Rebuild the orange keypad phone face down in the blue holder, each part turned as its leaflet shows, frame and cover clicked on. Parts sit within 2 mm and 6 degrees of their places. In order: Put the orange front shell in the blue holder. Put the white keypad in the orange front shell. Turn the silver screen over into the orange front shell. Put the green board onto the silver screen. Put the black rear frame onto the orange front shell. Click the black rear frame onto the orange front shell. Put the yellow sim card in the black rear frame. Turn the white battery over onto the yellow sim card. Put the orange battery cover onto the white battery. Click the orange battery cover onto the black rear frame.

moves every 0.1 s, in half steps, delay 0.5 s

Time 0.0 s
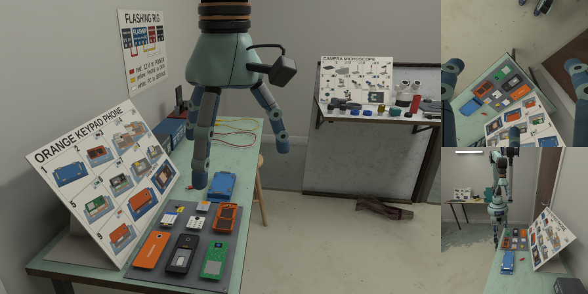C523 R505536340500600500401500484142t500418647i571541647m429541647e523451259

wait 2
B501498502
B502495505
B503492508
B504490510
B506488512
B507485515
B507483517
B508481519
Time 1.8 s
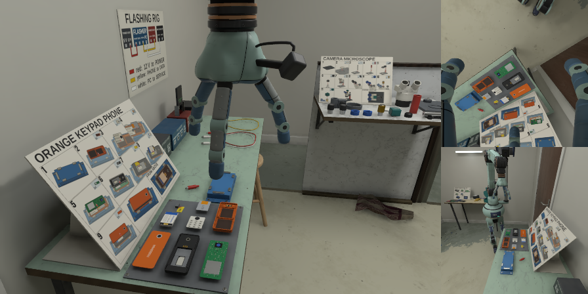C523 R508536347500600500404500473142t500418647i571541647m429541647e535451267

B516466535
B517464536
B517463537
B517462538
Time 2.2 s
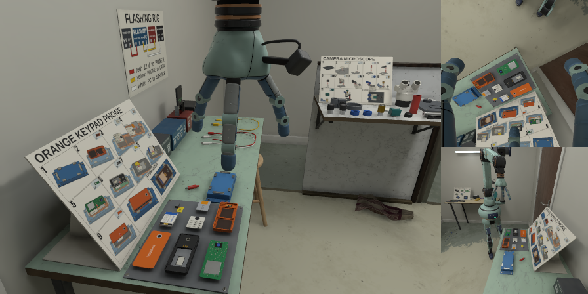C523 R509536353500600500407500464142t500418647i571541647m429541647e543451276

B517462539
B518461540
B519461540
B519461540
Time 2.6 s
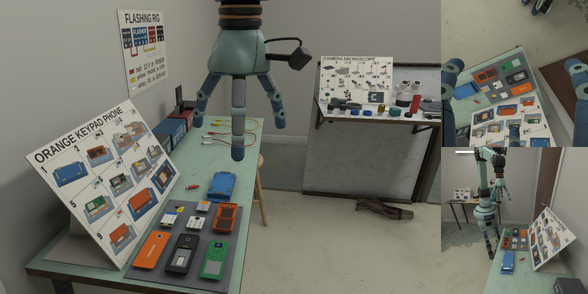C523 R511536360500600500411500455142t500418647i571541647m429541647e552451286

B518461540
B518461540
B518460540
B518460540
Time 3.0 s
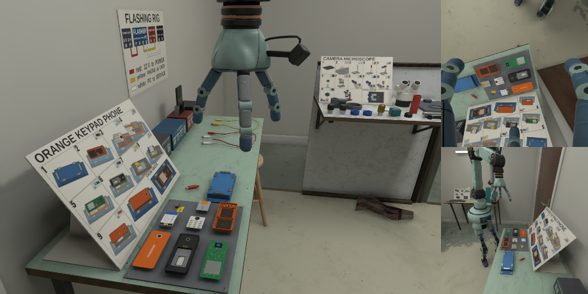C523 R511536368500600500417500444142t500418647i571541647m429541647e561451299

B518461540
B518463539
B517463538
B517464536
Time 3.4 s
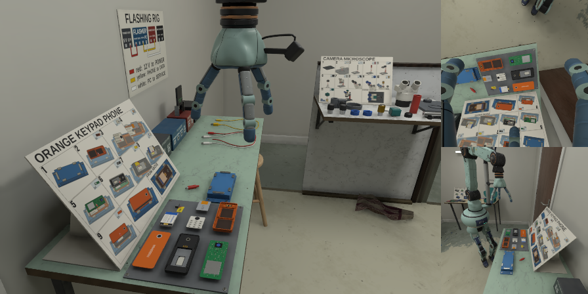C523 R511536376500600500424500435142t500418647i571541647m429541647e569451314

B516465536
B516466535
B515467534
B514469532
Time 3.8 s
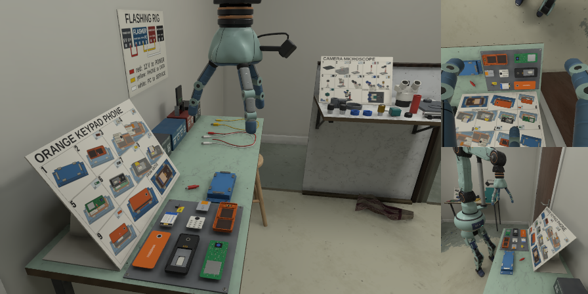C523 R509536384500600500433500426142t500418647i571541647m429541647e574451329

B513470530
B513472528
B512473527
B511476525
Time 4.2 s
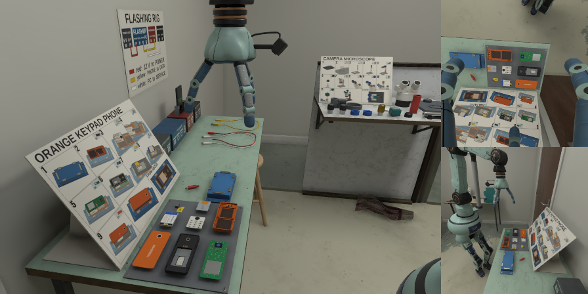C523 R507536390500600500441500419142t500418647i571541647m429541647e578451344

B510477523
B509479521
B508482519
B507484516
